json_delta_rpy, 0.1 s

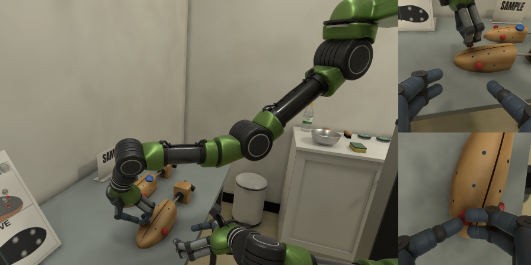R 668 -55 49, -35 -16 -92, -93 13 34, 3, tips 0 -11 129, 12 9 130, -12 9 130. L 526 39 83, 78 -46 -42, -51 -86 -1, 59, tips 0 39 145, 12 -37 146, -12 -37 146. Base. Camera 527 564 543, -3 -95 -32, -100 1 5

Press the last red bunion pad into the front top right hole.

{"right": {"position": {"x": -1.2, "y": -0.4, "z": -3.1}, "grip": 0.03}}
